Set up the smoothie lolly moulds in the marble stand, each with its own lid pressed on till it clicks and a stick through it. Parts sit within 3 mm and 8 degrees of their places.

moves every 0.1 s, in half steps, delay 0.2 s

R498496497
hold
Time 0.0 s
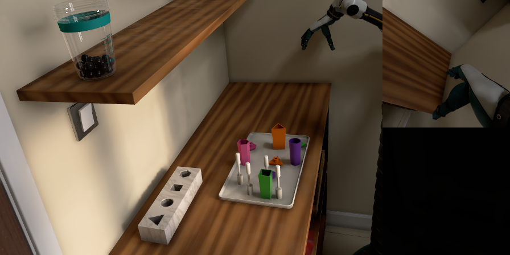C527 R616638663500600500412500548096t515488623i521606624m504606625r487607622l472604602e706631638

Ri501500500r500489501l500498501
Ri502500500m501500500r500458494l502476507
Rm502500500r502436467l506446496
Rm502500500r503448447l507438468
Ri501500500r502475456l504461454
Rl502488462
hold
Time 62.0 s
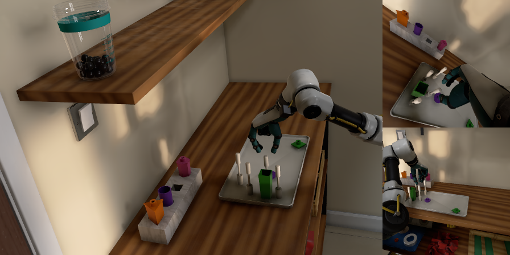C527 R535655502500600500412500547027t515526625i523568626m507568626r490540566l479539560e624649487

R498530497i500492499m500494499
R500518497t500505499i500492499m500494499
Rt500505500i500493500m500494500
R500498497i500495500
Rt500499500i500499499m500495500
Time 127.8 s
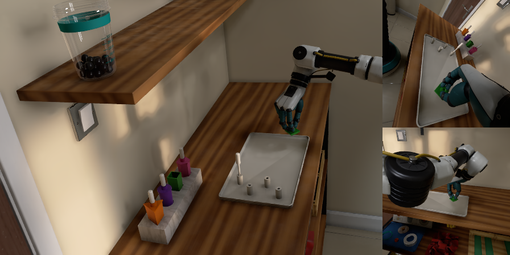C527 R562665549500600500422500437008t515533624i523556626m506557625r489543556l478542551e633614508

R401478446500524503500
R404480446501522502500
R407480446501522502500
R404480446500522500500
R404480446500522500500
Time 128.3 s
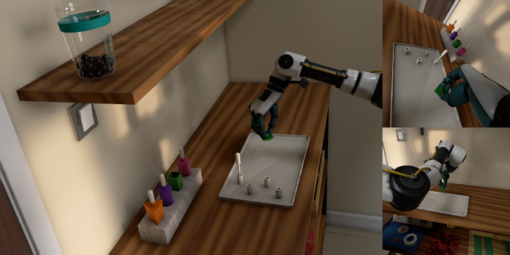C527 R535660534500600500410500456008t515534624i523556626m506557625r489543556l478542551e618628502

R404480446501522502500
R404480446503524500500
R407480446503522500500
R407480446500522500500
R407480446501522502500
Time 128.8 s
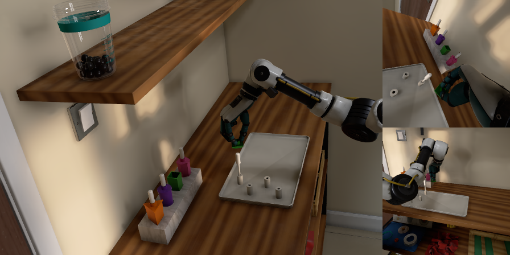C527 R513656522500600500404500474008t515534624i523556626m506557625r489543556l478542551e598637491

R404478446501522502500
R407478446503522500500
R407480446503524500500
R406482445503526500500
R412488450501522502500
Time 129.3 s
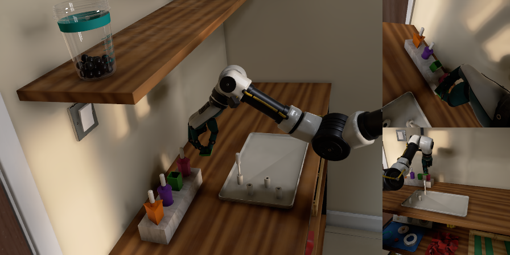C527 R486651507500600500400500495008t515534624i523556626m506557625r489543556l478542551e569633469

R424498456501518502500
R443512469501514502500
R470526482
R491526494
R500514497
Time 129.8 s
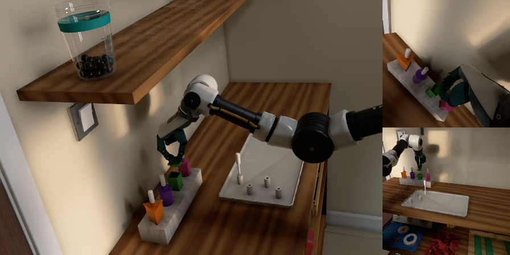C527 R467651497500600500401500511008t515534624i523556626m506557625r489543556l478542551e557624458

hold
R503498498t500515495
hold
hold
hold
